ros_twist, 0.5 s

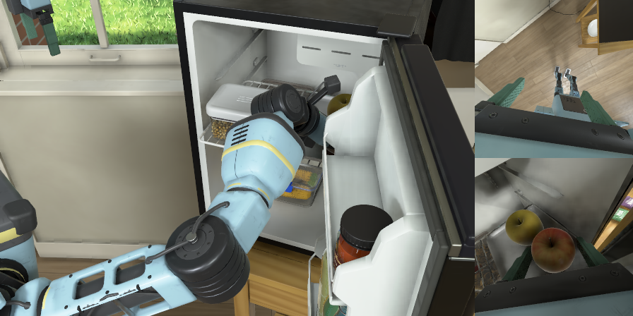R 699 -324 1295, 78 -10 -62, -12 -99 0, 86. L 352 252 1430, 0 0 -100, 0 -100 0, 110. Camera 15 -830 1906, 49 61 -62, 75 -66 -4

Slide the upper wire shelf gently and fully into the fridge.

right_twist: {linear: {x: -0.075, y: 0.016, z: 0.101}, angular: {x: -0.01, y: -0.07, z: -0.07}}
right_gripper: {position: 0.086}
left_twist: {linear: {x: 0.000, y: 0.000, z: 0.000}, angular: {x: 0.00, y: 0.00, z: 0.00}}
left_gripper: {position: 0.110}
